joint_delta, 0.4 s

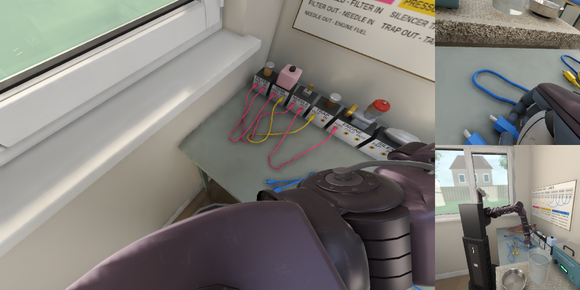R joints 37 114 -105 105 -104 56 22, 6 -580 -2, 4 -40 -92, -97 21 -13, 0, tips 14 30 88, 15 50 90, 5 36 54, -8 34 49, -18 34 44. Torso joints 639. Base. Head -19 62. Camera 109 -23 521, 44 -15 -88, -33 -94 0

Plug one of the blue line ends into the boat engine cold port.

R516537517525504527481499t503515492i504482489m500501498r500501499l500500500 B500500500 E501500
